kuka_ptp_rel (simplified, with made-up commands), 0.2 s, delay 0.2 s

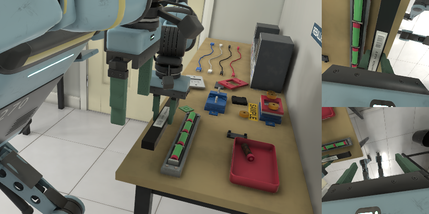R joints 154 36 -86 114 -60 99 -99, 412 -131 236, 0 0 -100, 0 -100 0, 110. L joints 140 45 -101 130 -82 83 -7, 404 168 61, 0 0 -100, -100 0 0, 30. Torso joints 265. Base. Camera 556 -571 446, -19 88 -42, 96 26 9

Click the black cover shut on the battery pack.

R: PTP_REL {A1 0.02, A2 0.02, A3 0.02, A4 0.05, A5 0.02, A6 0.00, A7 0.03}
L: PTP_REL {A1 -0.89, A2 -1.38, A3 0.39, A4 -5.82, A5 0.02, A6 0.60, A7 -4.33}
L: GRIP(0.0)
